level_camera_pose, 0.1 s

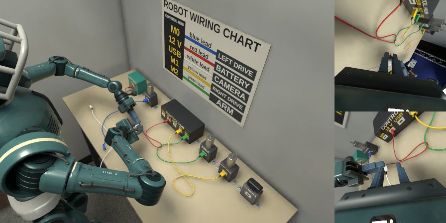R -149 832 738, 32 59 74, 49 57 -66, 34. L -156 853 804, 53 65 -54, 47 -76 -45, 11. Base. Camera 954, 0 70 72, 100 0 0
R463708435532559574549557434034 L461713451553565446547424455011 B500500500

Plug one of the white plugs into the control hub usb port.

L467713447550559437537419454000
